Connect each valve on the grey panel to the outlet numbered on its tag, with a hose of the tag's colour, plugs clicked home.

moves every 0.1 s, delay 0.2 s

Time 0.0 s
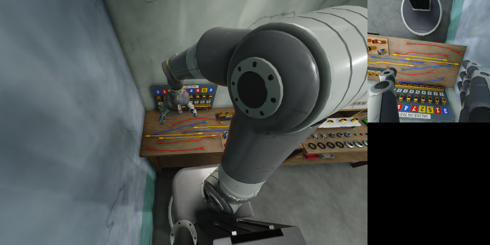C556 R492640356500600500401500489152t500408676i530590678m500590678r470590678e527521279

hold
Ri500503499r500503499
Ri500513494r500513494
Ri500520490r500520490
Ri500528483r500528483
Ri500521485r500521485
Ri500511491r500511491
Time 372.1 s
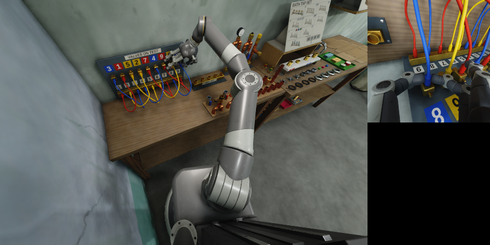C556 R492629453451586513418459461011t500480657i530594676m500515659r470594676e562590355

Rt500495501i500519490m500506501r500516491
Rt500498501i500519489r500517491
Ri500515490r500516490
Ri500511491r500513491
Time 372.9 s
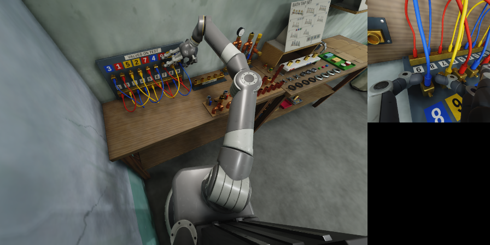C556 R492629452451587512418459461029t500473658i530622659m500525660r470622660e562589355

R513484477500500498500i500502498e526491485
R515477473501500497500m500506505
R514472469502499496500m500503501
R510473463502497494500m500501500
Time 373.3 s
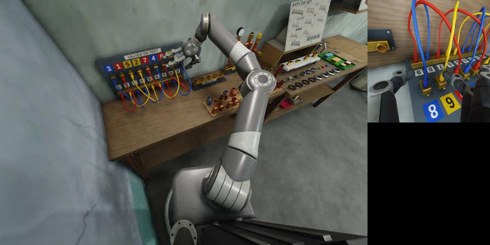C556 R497623444453587513417461461068t500453674i530622659m500545678r470624657e571586350

R501480457502496492500t500500499e518477478
R493485452502495491500e515478478
R490488450503494491500e511477478
R490489451503494491500e508476478
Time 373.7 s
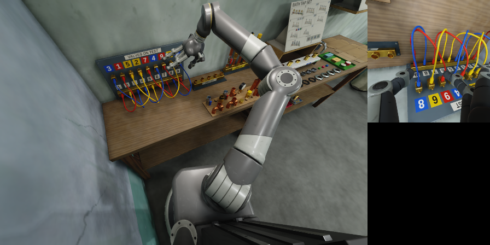C556 R499613426461591515415471456071t500452676i530622659m500546678r470624657e582576340

R491490458502495492500e504480482
R493493470501497494500
R496497483500498497500
R498498493
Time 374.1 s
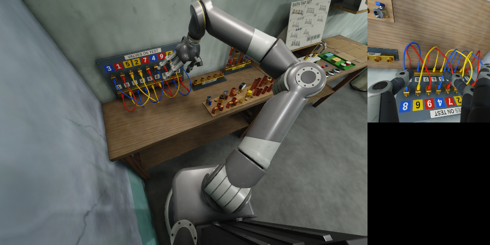C556 R496608407472594518416484448072t500451676i530622659m500546678r470624657e586566330

hold
R500500500500500500500
hold
R500500500
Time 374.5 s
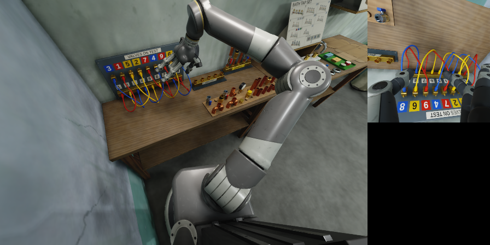C556 R495607404473595518416486447072t500451676i530622659m500546678r470624657e586564328

hold
hold
hold
hold
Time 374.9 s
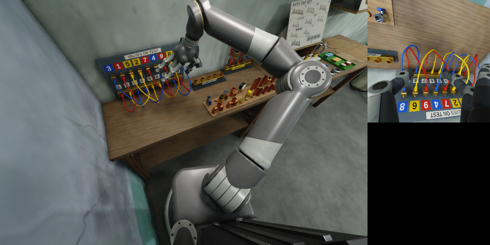C556 R495607404473595518416486447072t500451676i530622659m500546678r470624657e586564328

hold
hold
hold
hold
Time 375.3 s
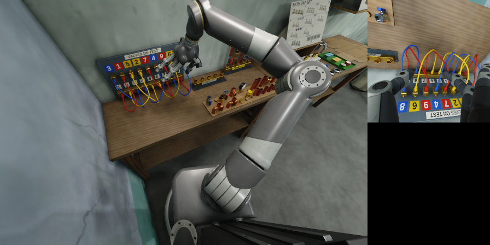C556 R495607404473595518416486447072t500451676i530622659m500546678r470624657e586564328

done
